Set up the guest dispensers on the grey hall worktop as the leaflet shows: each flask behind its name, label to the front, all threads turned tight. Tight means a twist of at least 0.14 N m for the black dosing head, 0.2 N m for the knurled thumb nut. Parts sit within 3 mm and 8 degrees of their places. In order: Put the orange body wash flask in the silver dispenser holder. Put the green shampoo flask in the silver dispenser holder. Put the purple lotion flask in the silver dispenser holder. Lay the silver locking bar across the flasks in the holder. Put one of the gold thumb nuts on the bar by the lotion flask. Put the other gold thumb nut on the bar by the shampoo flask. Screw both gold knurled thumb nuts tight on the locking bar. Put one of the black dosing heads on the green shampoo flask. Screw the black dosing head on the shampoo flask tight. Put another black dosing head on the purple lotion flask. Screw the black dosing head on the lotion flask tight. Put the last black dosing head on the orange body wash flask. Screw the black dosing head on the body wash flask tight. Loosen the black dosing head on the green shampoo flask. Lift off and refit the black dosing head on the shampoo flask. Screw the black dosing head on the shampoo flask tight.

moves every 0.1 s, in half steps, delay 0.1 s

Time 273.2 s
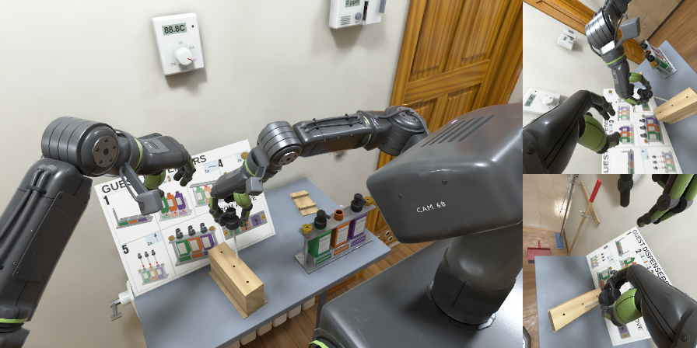C535 R481618382500600500403500524024t515528624i524567625m506567625r490543556l478541551e574585407 L452589369479590538432515428031t515476624i524430625m506430625r490460566l479461560e425587275

R587432534500466502500
R593444539500462500500
R595450539500458500500
R599458539500456498500e575516509
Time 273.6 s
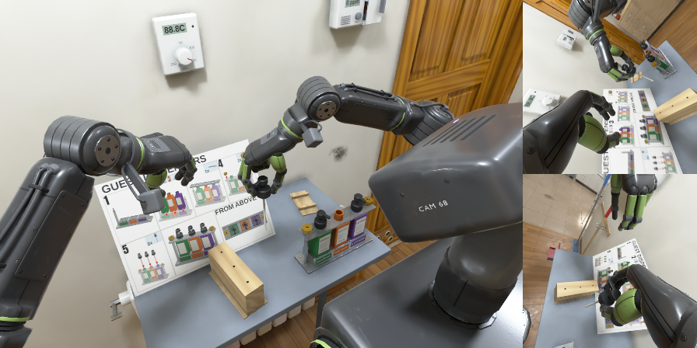C535 R501605390499600500400499495024t515528624i524567625m506567625r490543556l478541551e592587412 L452589370479590538432515428031t515476624i524430625m506430625r490460566l479461560e425587275

R601466542500456498500e572516505
R603474542500456500500
R604480544500458500500
R606492546500460498500
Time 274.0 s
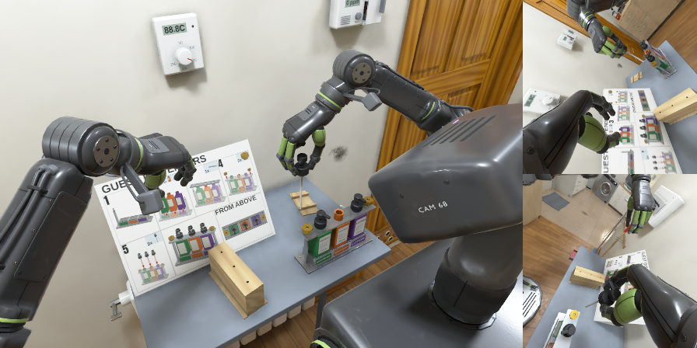C535 R523599399499600501407499464024t515528624i524567625m506567625r490543556l478541551e608591412 L452589369479590538432515428031t515476624i524430625m506430625r490460566l479461560e425587275

R604506544500462498500
R591530537498468498500e555532493
R573548531498474498500e551532491
R546552520500482498500
